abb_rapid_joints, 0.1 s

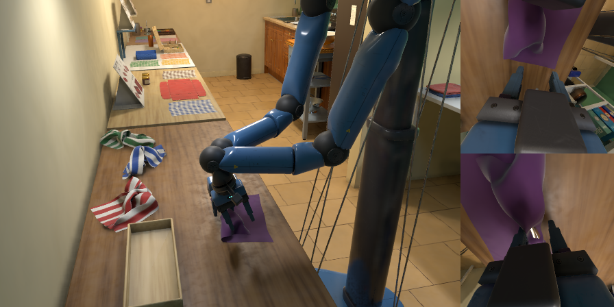R joints -29 13 72 0 -85 -61, 458 -6 825, 1 0 -100, 100 0 1, 45. L joints -11 13 80 4 -112 -79, 430 136 876, -34 0 -94, -94 0 34, 55. Torso joints 792. Base. Camera 647 1065 1540, -18 -89 -42, -98 21 -2
T_ROB_R: MoveAbsJ [-29.0,12.9,72.4,-0.1,-85.0,-60.9], vmax, fine, tool0;
T_ROB_R: g_MoveTo 44.7;
T_ROB_L: MoveAbsJ [-10.6,12.5,79.8,3.7,-112.0,-78.9], vmax, fine, tool0;
T_ROB_L: g_MoveTo 55.0;
Set_torso [792.2];
Set_base [0.0,0.0,0.0];

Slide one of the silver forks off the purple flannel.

T_ROB_R: MoveAbsJ [-29.0,12.8,73.1,-0.1,-85.4,-60.9], vmax, fine, tool0;
Set_base [-0.1,0.0,0.0];
